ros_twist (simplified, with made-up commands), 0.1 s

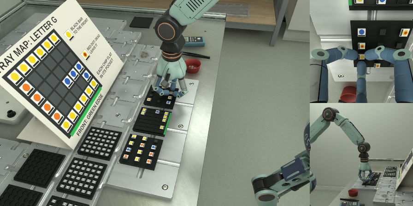R 473 -201 12, 0 0 -100, 70 -72 0, 16, tips 0 -16 133, 13 8 133, -14 8 132. Base. Camera 508 445 606, 3 -71 -70, -100 1 -5

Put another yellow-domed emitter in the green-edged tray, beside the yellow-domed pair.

twist: {linear: {x: -0.008, y: 0.004, z: -0.003}, angular: {x: 0.00, y: 0.00, z: 0.00}}
gripper: {position: 0.016}
thumb: {thumb_x: 0.000, thumb_y: 0.000, thumb_z: 0.000}
index: {index_x: 0.000, index_y: 0.000, index_z: 0.000}
middle: {middle_x: 0.000, middle_y: 0.000, middle_z: 0.000}
cmd_vel: {linear: {x: 0.000, y: 0.000}, angular: {z: 0.00}}
